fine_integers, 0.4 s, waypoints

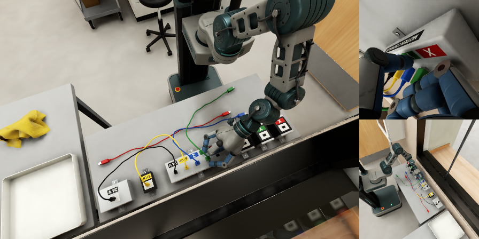R 605 -201 59, 22 -69 -69, 97 22 9, 35, tips 0 -25 155, -17 0 122, 0 28 158, 23 0 93. Base. Camera 692 -316 717, -38 7 -92, 27 96 -4
60539,-20052,5913,15404,18451,-5489,3454,0,-2523,15517,-1711,0,12161,0,2831,15764,2259,0,9342,0,0,0

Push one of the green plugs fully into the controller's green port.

60520,-20050,5866,15410,18458,-5491,3342,0,-2765,16079,-2424,0,10675,0,2499,15701,2349,0,9809,-3,0,0
